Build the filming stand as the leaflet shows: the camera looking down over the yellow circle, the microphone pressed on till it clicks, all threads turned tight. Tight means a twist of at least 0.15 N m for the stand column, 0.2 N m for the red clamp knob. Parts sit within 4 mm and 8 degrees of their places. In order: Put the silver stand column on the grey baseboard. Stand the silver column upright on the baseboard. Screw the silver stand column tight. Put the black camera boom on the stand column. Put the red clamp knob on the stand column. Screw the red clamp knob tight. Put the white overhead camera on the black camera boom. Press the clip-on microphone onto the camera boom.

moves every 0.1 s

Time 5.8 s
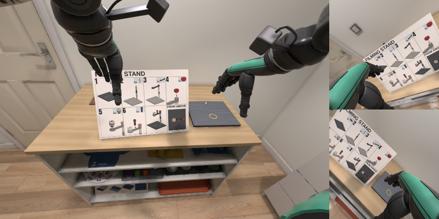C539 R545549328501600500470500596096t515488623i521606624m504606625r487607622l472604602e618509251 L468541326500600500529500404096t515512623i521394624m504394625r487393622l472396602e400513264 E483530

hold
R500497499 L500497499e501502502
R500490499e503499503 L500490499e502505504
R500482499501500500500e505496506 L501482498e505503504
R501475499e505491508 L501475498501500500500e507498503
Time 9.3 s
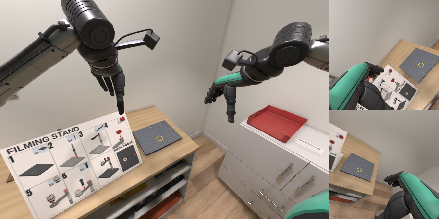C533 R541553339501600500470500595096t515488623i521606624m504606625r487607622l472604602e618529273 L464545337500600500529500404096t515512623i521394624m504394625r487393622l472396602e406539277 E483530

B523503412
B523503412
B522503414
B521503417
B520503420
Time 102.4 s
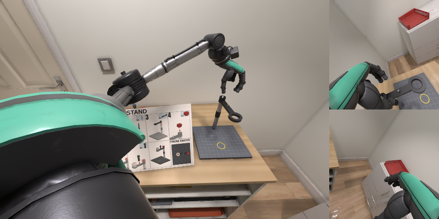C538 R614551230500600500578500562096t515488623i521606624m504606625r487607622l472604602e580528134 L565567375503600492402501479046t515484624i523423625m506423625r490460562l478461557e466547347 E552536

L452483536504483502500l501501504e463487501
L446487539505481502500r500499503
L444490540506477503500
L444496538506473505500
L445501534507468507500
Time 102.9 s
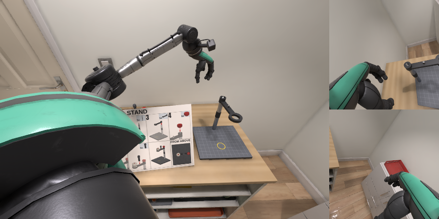C538 R614551230500600500578500562096t515488623i521606624m504606625r487607622l472604602e580528134 L538563395499600501418500443046t515484624i523423625m506423625r490460566l479461560e447542346 E552536

L445507530507464508500
L445514528507463508500
L445519528506466508500
L446527528504475506500
L447534528502485504500
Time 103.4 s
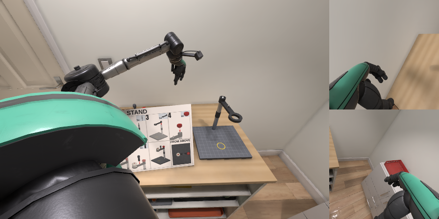C538 R614551230500600500578500562096t515488623i521606624m504606625r487607622l472604602e580528134 L509572410486599506460500409046t515484624i523423625m506423625r490460566l479461560e435540343 E552536

L448539528501492503500
L449540528501495502500
L450541527501496501500
L450540527501496501500
L450540527501496501500
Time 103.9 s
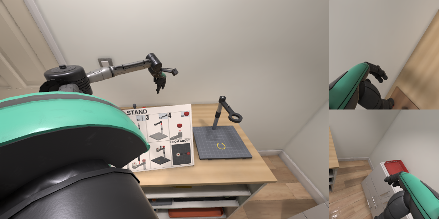C538 R614551230500600500578500562096t515488623i521606624m504606625r487607622l472604602e580528134 L484593424482598506468500405046t515484624i523423625m506423625r490460566l479461560e425538338 E552536

L450540527501497501500
L451540527501497501500
L451540527500496501500
L453539525500496501500
L458539523501497501500
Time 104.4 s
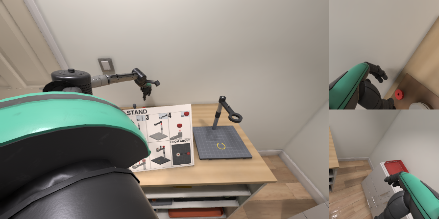C538 R614551230500600500578500562096t515488623i521606624m504606625r487607622l472604602e580528134 L461611436480598505474499404046t515484624i523423625m506423625r490460566l479461560e425541338 E552536

L469538517
L480536511501499500500
L491530505
L498523502
L501513500
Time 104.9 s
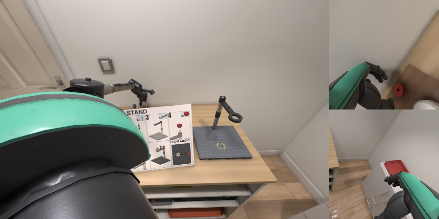C538 R614551230500600500578500562096t515488623i521606624m504606625r487607622l472604602e580528134 L451628442480598505475500403046t515484624i523423625m506423625r490460566l479461560e432549340 E552536

hold
hold
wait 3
L501500500
hold
hold
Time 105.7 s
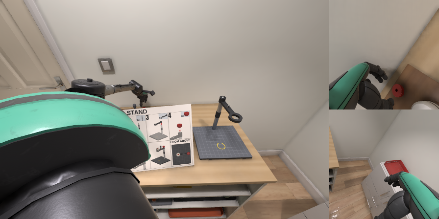C538 R614551230500600500578500562096t515488623i521606624m504606625r487607622l472604602e580528134 L452629442480598505475500403046t515484624i523423625m506423625r490460566l479461560e432550340 E552536

hold
L501507500
L502516499
L502522499
L501522500500499501500
L501519500
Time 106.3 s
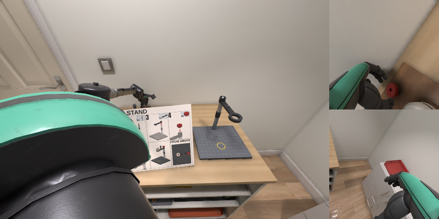C538 R614551230500600500578500562096t515488623i521606624m504606625r487607622l472604602e580528134 L452636441480598505476500403046t515484624i523423625m506423625r490460566l479461560e436554341 E552536

L500514500
L499507500
hold
L500500500
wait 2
Lt500495500i500505500m500504500
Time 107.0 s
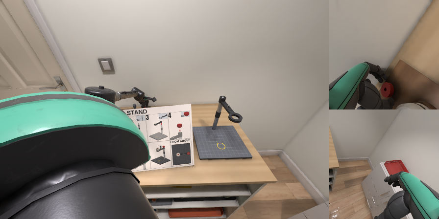C538 R614551230500600500578500562096t515488623i521606624m504606625r487607622l472604602e580528134 L452640441479598505476500403046t515484624i523423625m506423625r490460566l479461560e438557341 E552536

hold
Lt500495500i500505500m500504500
Lt500495500i500505500m500504500
Lt500496500i500505500m500504500
Lt500496500i500505500m500504500
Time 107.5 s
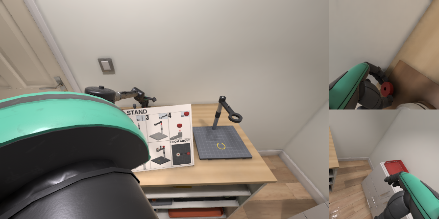C538 R614551230500600500578500562096t515488623i521606624m504606625r487607622l472604602e580528134 L453640441479598505476500403032t515477625i523431625m506429625r490460566l479461560e438557341 E552536

Lt499500500i500503500m500504501
Li500500499m500504501
Li500499500m500505500
Lt501495499i500502500m500501499
Lt501489498i500505499m500503498r500500499l500500499
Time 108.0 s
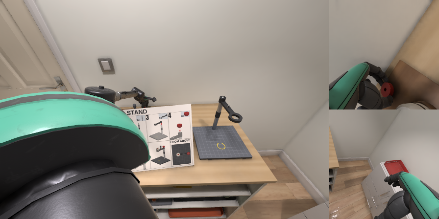C538 R614551230500600500578500562096t515488623i521606624m504606625r487607622l472604602e580528134 L452640441479598505476500403030t515478625i524432626m506434626r490460566l479461560e438557341 E552536

Lt501485497i499508499m500505498r500500497l500500497
L500493500t501488497i499506498m500505498l501500497
L500481500t500490498r500500497
L508469498500498500500r500500497l501499497
L523462493500495500500
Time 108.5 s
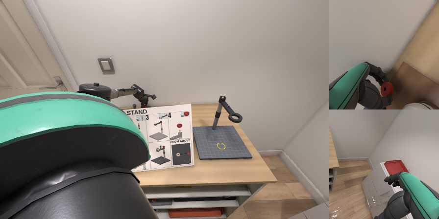C538 R614551230500600500578500562096t515488623i521606624m504606625r487607622l472604602e580528134 L452636441479598505476500403027t515476624i524434625m506433625r490460562l479461556e435553341 E552536

L538461489500491500500t501489497r500500497l500500498
L547463487500489500500t501487497i499506499m500506498r500499497l500500498
L553467486499488500500t501486497i499507499l500500498
L554468486499487500500t501485497m500507498r500499498l500499498
L554467485500488500500
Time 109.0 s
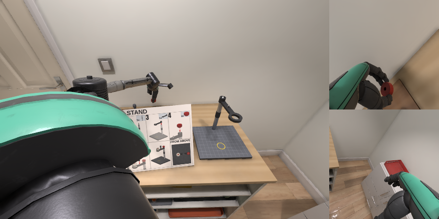C538 R614551230500600500578500562096t515488623i521606624m504606625r487607622l472604602e580528134 L473617436479598502493500400027t515476624i524434626m506433625r490459558l479460553e436548342 E552536

L552466484500489500500r499499498l500499499
L551464483499491500500i499508498l500499499
L550463483499493500500e529497508
L549461482499495500500
L547461482500496501500
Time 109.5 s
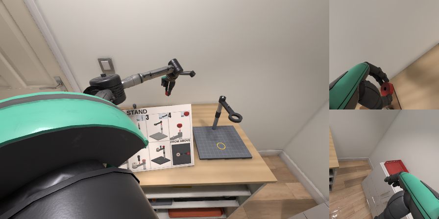C538 R614551230501600500578500562096t515488623i521606624m504606625r487607622l472604602e580528134 L499599427479598498509500400027t515475624i524434626m506433625r490458556l478459551e449548346 E552536

L547461481499496501500
L547461482499496500500
L547461482500495500500
L547461482500495500500t501488497i499507498m500506498r500499500
L548462481500495500500t501490498i499506498m500505498
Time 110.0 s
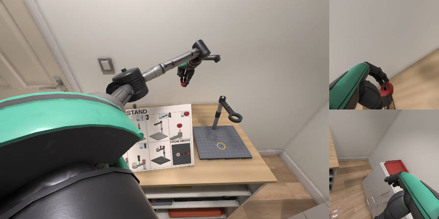C538 R614551230501600500578500562096t515488623i521606624m504606625r487607622l472604602e580528134 L525577417479598496518500402027t515475624i524434626m506433625r490458556l478459551e469544348 E552536

L548464479500495500500
L549475474500494501500
L549490468500492501500i499505499e548487485
L548505463500491500500t501489498
L545514462500490500500
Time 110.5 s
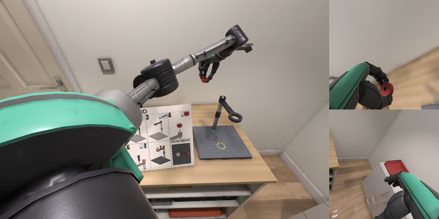C538 R614551230501600500578500562096t515488623i521606624m504606625r487607622l472604602e580528134 L547567405479598494529500404027t515476625i524434625m506433625r490457556l478459551e493538342 E552536

L540518464500490500500
L534516467500491500500t500490498
L527513474500493500500t500489497i499506498
L520509481500495500500t500490498
L513506488500497500500
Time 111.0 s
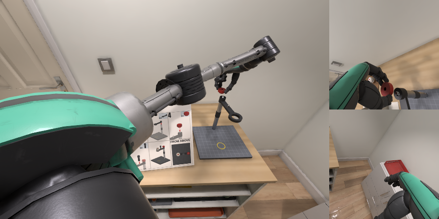C538 R614551230500600500578500562096t515488623i521606624m504606625r487607622l472604602e580528134 L565574388481598491543500410027t515476624i524434625m506433625r490457556l478459551e510538331 E552536

Lm500504499
Lt501489498i500505499
hold
hold
hold
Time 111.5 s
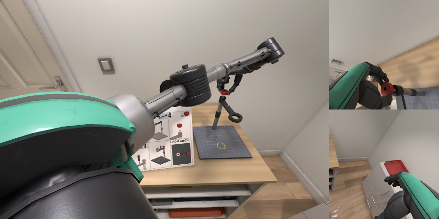C538 R614551230500600500578500562096t515488623i521606624m504606625r487607622l472604602e580528134 L567576386481598491544500410027t515476624i524434625m506433625r490457556l478459551e512538329 E552536

L501501500
L502502500
L501502500
L500501500
L500502500
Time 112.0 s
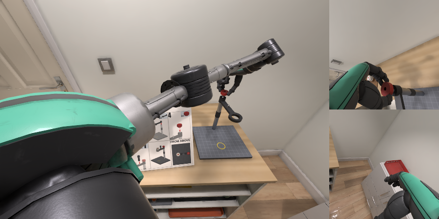C538 R614551230500600500578500562096t515488623i521606624m504606625r487607622l472604602e580528134 L568576386481598491544500410027t515476624i524434625m506433625r490457556l478459551e513538328 E552536

L500503500
L500504500
L500504500
L499504500
L499504500
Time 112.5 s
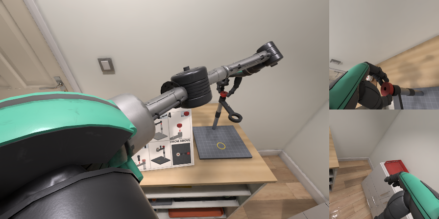C538 R614551230500600500578500562096t515488623i521606624m504606625r487607622l472604602e580528134 L568579386481598491544500410027t515476624i524434625m506433625r490457556l478459551e513539328 E552536

L500504500
L500503500
L500499500t502489498i499506499m500506498
hold
Lt502488497
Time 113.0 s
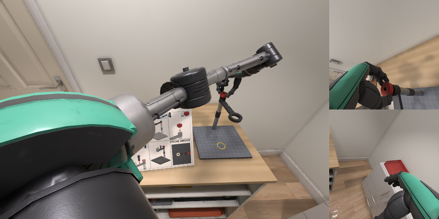C538 R614551230500600500578500562096t515488623i521606624m504606625r487607622l472604602e580528134 L568579386481598491544500410027t515476625i524434625m506433625r490457556l478459551e512540329 E552536

hold
hold
hold
L501500500500512500500t501490498m500505498
L502500500499524500500
L501500499499537500500t502489498
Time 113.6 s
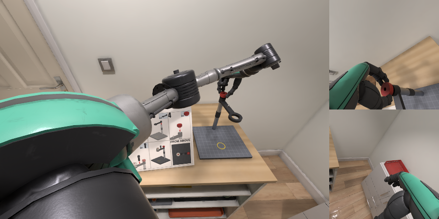C538 R614551230500600500578500562096t515488623i521606624m504606625r487607622l472604602e580528134 L568579386479598495525500403027t515476624i524434626m506433625r490457556l478459551e506543333 E552536

L501500498499547500500t502487497m500506498
L500500498500555499500t502484496i498507498e442513528
L500500498499559499500m500506498
L499500497499561499500
L499500498499562499500
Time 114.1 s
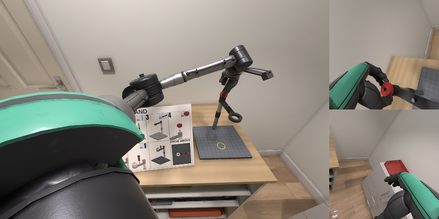C538 R614551230500600500578500562096t515488623i521606624m504606625r487607622l472604602e580529134 L568579386483598514434499425027t516476624i523434625m506434625r490457556l478459551e480549345 E552536

L498500498499561499500
L498500499499559499500e472499504
L498500500499557499500
L497499500499556499500t499485496
L498500500499555499500
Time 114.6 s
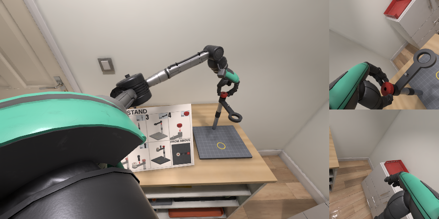C538 R614551230500600500578500562096t515488623i521606624m504606625r487607622l472604602e580529134 L567579385500598521400499506027t517476624i523434625m506434625r490457556l478459551e469550347 E552536

L498500501499550498500
L499499501499541499500
L499499501499525499500
L500499500t497486497
hold
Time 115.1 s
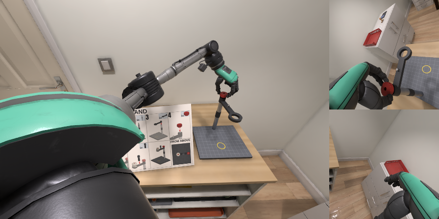C538 R614551230500600500578500562096t515488623i521606624m504606625r487607622l472604602e580529134 L567579385513598516419500559027t516476624i523434626m506434625r490457556l478459551e479548345 E552536

hold
L500500500500503500500t498489497i500506498m500504498
L501500501498502501500t500496499i500502499m500502499
L502499502490489506500t501501500i500499500m500499500
L503499503483472511500t501501500i499499500
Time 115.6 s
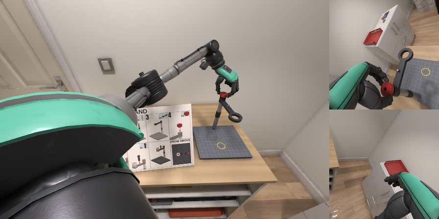C538 R614551230501600500578500562096t515488623i521606624m504606625r487607622l472604602e580529134 L567579386507599509415501552030t516477624i524432625m506432625r490457556l478459551e482547345 E552536

L503500503486460509500t500502500i499498500m500498500
L501501502494454504500t500502500i499498500m500498500e466507507
L499501500500450500500t501502500i500497500m500497500
L498500499501447499500
L499500499501444499500t500499500i500497500m500497500r500500503l500500502e480506502
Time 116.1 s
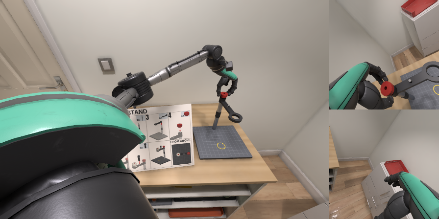C538 R614551230500600500578500562096t515488623i521606624m504606625r487607622l472604602e581529134 L568579386499600500404499471036t516480625i523429625m506429625r490457556l478459551e471549347 E552536

L501500500500443500500t499499500i500498500m500498500r500501504l500501503
L502501500500441500500r500502507l501502506
L501500500501440500500i501500500
L500500500501438500500r500499503l500500503
L500499499501438500500r500500502l500500502e547495490
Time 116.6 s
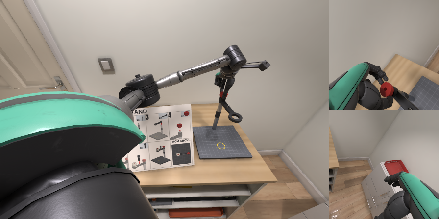C538 R614551230500600500578500562096t515488623i521606624m504606625r487607622l472604602e581529134 L568580386501600499477499403037t515480625i524428625m506428625r490459564l478460557e476550346 E552536

L500500499501438501500t500499500
L500499500501438502500
L500501499500441502500r500501501l500500501
L501500498500450502500
L500500498500462501500
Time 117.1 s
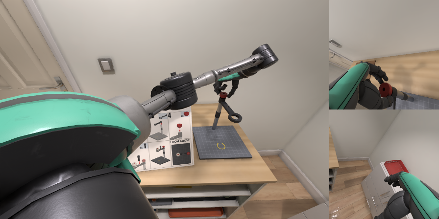C538 R614551230500600500578500562096t515488623i521606624m504606625r487607622l472604602e580529134 L568580387500600500567500426036t515479625i524428625m506428625r490460565l478461559e505545334 E552536

L499500498500478501500
L498500498
hold
Lr500500501
hold
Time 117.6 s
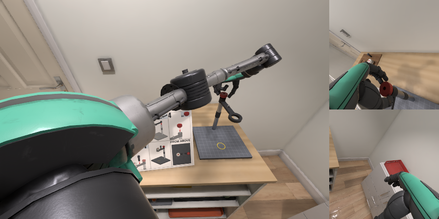C538 R614551230500600500578500562096t515488623i521606624m504606625r487607622l472604602e580529134 L568580386500600500576501435036t515479625i524428625m506428625r490460566l478461559e512541328 E552536

hold
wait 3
Lt500494500i500505500m500505500
L500500499500501500500
L500500499500502500500t500495500i500505500m500505500
L499500500500503500500t500500499i500505500m501500500
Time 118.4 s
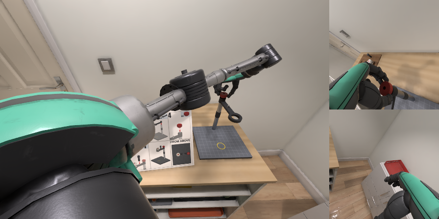C538 R614551230500600500578500562096t515488623i521606624m504606625r487607622l472604602e580529134 L568580386500600501575501434029t515475625i524432626m506430626r490460566l478461559e512542329 E552536

L499500500500504500500t500493498i499503499m500504498r500500499
L500500500500507500500t501485496i499505498m500507497r500500497l501500498
L500500500499516500500t501482496i499506498m500508498e478507516
Re499497500 L500499500499528500500t500486497i499506499m500506499r500500497l501499497
L499499500500542499500m500506498r500500497
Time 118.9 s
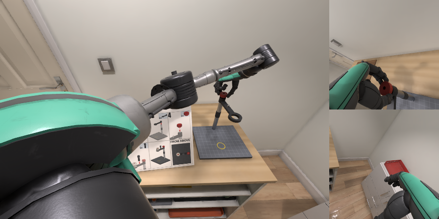C538 R614551230500600500578500562096t515488623i521606624m504606625r487607622l472604602e580529135 L567580386499600500558501419027t516474624i524433625m506431626r490460563l479460557e503545336 E552536

L499499500500551499500t500485496i499507498m500508497r500500497l501500498
L499500500499555499500t500483496i499508498r500500497l500500498
L500500500499556500500t500481495i499509498m499509497r500500497l500500498
L500499500499556499500i499508498l500500498e451502513
L499499500499556499500r500499497l500499498
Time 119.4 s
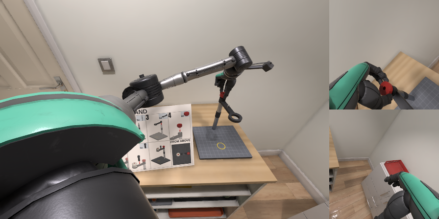C538 R614551230500600500578500562096t515488623i521606624m504606625r487607622l472604602e580528134 L568580386499600500479500402026t516474624i524433625m506432625r490460559l479460554e477550346 E552536

L499500501499556499500l500499498
L499500501499556499500
L499500501499556499500
L500500501499556498500r500498499l500499499
L500500501499556498500
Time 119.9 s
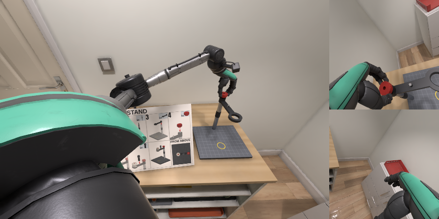C538 R614551230500600500578500562096t515488623i521606624m504606625r487607622l472604602e580529134 L567580385499600500404499472026t516474624i524433625m505432625r490459557l478459551e469550347 E552536

L500499501499555499500
L500499501499549499500
L501500500499539499500
L501500500499523499500
L500499499t498482494r499499500
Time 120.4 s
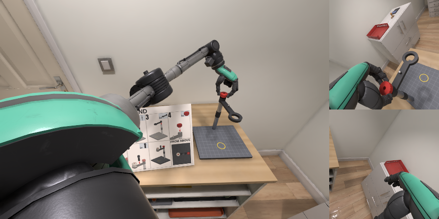C538 R614551230500600500578500562096t515488623i521606624m504606625r487607622l472604602e580528134 L567580386501600499410501544026t516474624i524433625m505432625r490458556l478458551e487545344 E552536

hold
hold
hold
hold
L501499500
hold
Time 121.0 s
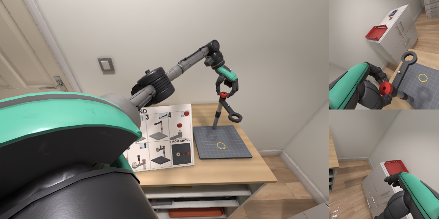C538 R614551230500600500578500562096t515488623i521606624m504606625r487607622l472604602e580528134 L567580386501600499411501545026t515474624i524433625m505432625r490457556l478458551e488545343 E552536

hold
L501499500500502500500t499486496i499506498m501506498
Lt500495499i500502499m500502499
L501499500501490501500t500501500i500499500m500499500
L501499500501473501500t500501500i500499500m499499500e464512510
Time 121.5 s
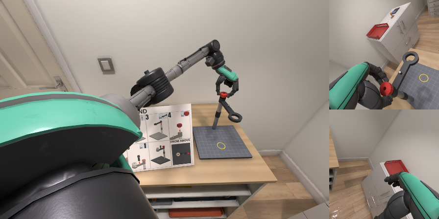C538 R614551230500600500578500562096t515488623i521606624m504606625r487607622l472604602e580528134 L567580386500600500407500537030t515477624i524432625m506431625r490457556l478458551e487545344 E552536

L500499501501458501500t500501500i500498500m500498500
L499499500500450500500t500501500i500497500m500497500
L499499499500446500500i500497500
L500499499500444499500
L501500499501443500500t500501500r500501502l500501501
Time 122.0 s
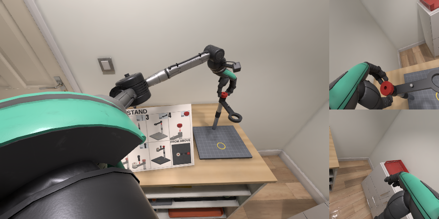C538 R614551230500600500578500562096t515488623i521606624m504606625r487607622l472604602e581529135 L567580386500600499413500451035t515478624i524428625m506428625r490457556l478458551e468549347 E552536

L502500500501442500500r500500503l500500503
L501499500500441500500r500502505l500501504e524496498
Re499497500 L501500500500441500500m501499500r500501503l501502506
L500499500501441501500r500500502
L500499499500441502500r500502504
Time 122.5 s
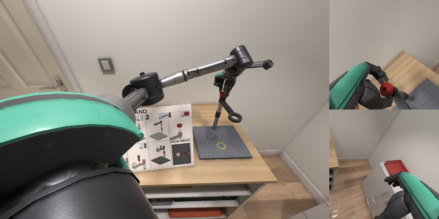C538 R614551230501600500578500562096t515488623i521606624m504606625r487607622l472604602e580528134 L568580386501600499485500401036t515479624i524428625m506427625r490458561l478460557e480548345 E552536

L500499499500441502500l500500502
L501500499500442502500r500501503
L500500499500449502500r500500502
L500500498500458501500
L499500497500473501500
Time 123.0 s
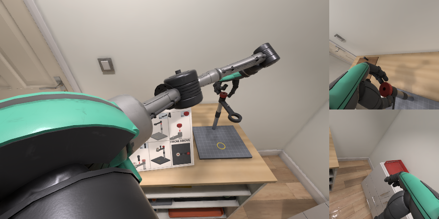C538 R614551230500600500578500562096t515488623i521606624m504606625r487607622l472604602e580528134 L568580386501600500573499432036t515479624i524428625m506427625r490460566l478460559e508543332 E552536

L498500497500488501500l501501500
hold
L499500500
hold
hold
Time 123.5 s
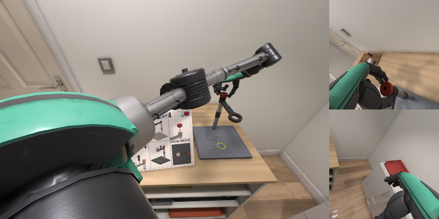C538 R614551230501600500578500562096t515488623i521606624m504606625r487607622l472604602e580528134 L567580386500600500577500436036t515479624i524428625m506427625r490460566l479461559e512541329 E552536

Lt500496500i500503500m500504500
L500500500500501500500t500495500i500504500m500505500
L500500500499502500500t500495500i500504500m500505500
L499500500499503500500t500499500i499500500m500501500
L500500500500504500500t501493498i499503499m500503499r500499499
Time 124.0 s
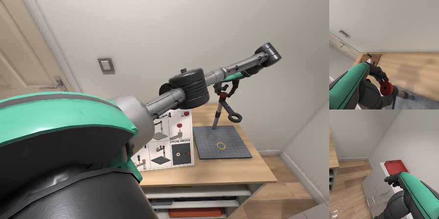C538 R614551230500600500578500562096t515488623i521606624m504606625r487607622l472604602e580528134 L567580386500600499575500434030t515476625i524430625m506431626r490460566l479461559e511541329 E552536

L500500500500506500500t501486496i499506498m500506497r500500497l500500498
L500499500500516500500t501481495i499509498m499508497l501500497e477509516
L500499501500529499500r500500497
L499499501500542499500i499509498m500508497r500500497l501499497
L499499502500551499500r500500497e446509528
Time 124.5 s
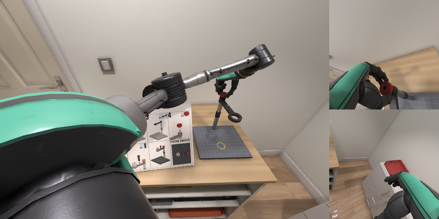C538 R614551230500600500578500562096t515488623i521606624m504606625r487607622l472604602e580529134 L568580386500600500537500407027t515474624i523432625m506432625r490460561l479461555e498546338 E552536

L499499502500555500500r500500497l500500498
L500499502499556500500r500499497l500500498
L500499502499557499500
L501499502499557499500
L501500502499557498500t500482495m500507498r500499498l500499498
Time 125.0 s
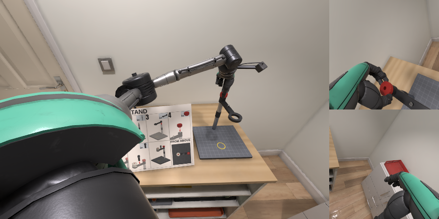C538 R614551230500600500578500562096t515488623i521606624m504606625r487607622l472604602e581529135 L568580386499600499443499418027t516474624i523432625m506433624r490460558l479460553e474549346 E552536

L501500502499556498500e478499503
Re498495499 L501499501500556498500
L501499502500556499500r499499499l500499499
L502499502499557499500
L502500501499556498500
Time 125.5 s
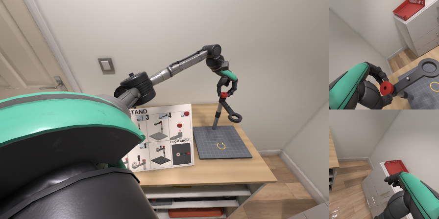C538 R614551230501600500578500562096t515488623i521606624m504606625r487607622l472604602e580528134 L567580386498600500400498491027t516474624i524432625m506433625r490458556l478459551e473549347 E552536

L502499501499549498500
L502500500499539498500
L502499500499523499500t498482495r500499500
hold
hold
